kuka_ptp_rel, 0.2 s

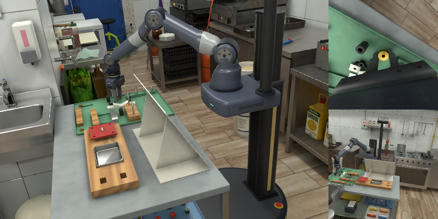R joints 34 68 53 0 58 11, 560 -332 881, 0 -1 -100, -70 -71 0, 29. Torso joints 585. Base. Camera 713 1295 1556, -22 -87 -43, -95 28 -8

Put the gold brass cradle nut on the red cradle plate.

PTP_REL {A1 -0.43, A2 -1.54, A3 0.60, A4 0.00, A5 0.98, A6 -1.33}
GRIP(25.8)
